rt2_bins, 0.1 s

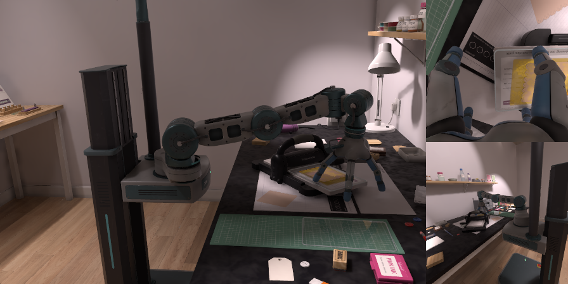R 650 -99 56, -5 8 -100, 21 98 7, 160, tips 0 -98 155, 99 0 155, 0 98 155, -99 0 155. Base. Camera 418 -1303 534, -15 95 -27, 99 15 -5

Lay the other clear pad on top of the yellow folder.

0 127 128 134 128 128 128 0 128 128 128 128 128 128 128 128 128 128 128 128 128 128 128
